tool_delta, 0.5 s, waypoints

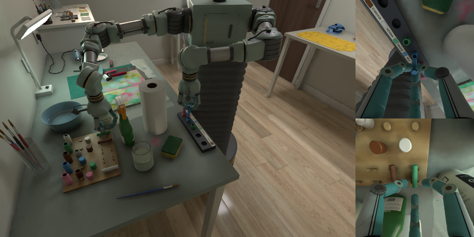R -322 595 650, 0 100 0, 13 0 99, 35, tips 0 -25 146, 23 13 147, -22 13 146. L 50 532 722, 2 100 8, -91 5 -41, 8, tips 0 11 146, 11 -7 146, -11 -6 146. Base. Camera 648, 0 64 77, 100 0 0

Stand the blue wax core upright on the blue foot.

R500500500500500500499t500500500i500500500m500500500 L510506519509487500492t500489494i486509491m515510490 B500500500
